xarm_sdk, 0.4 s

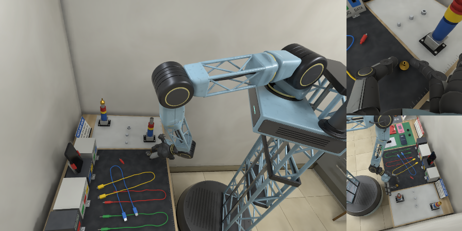R 570 45 833, 71 -25 -66, -34 -94 -1, 29, tips 0 -28 176, 30 125 157, 0 25 178, -30 125 157. Camera 399 788 1752, 9 -77 -63, -96 -24 16
arm.set_servo_cartesian([569.7, 45.3, 832.6, -179.1, -49.0, -20.5])
arm.set_gripper_position(162)
arm.move_thumb(0.0, -27.8, 175.6)
arm.move_index(30.3, 124.8, 156.8)
arm.move_middle(0.0, 24.5, 178.0)
arm.move_ring(-30.3, 124.8, 156.9)

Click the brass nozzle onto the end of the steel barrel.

arm.set_servo_cartesian([568.9, 44.2, 819.4, -179.1, -48.9, -20.5])
arm.set_gripper_position(86)
arm.move_thumb(0.0, -21.4, 175.6)
arm.move_index(30.3, 124.3, 156.6)
arm.move_middle(0.0, 16.5, 178.0)
arm.move_ring(-30.3, 124.8, 157.2)
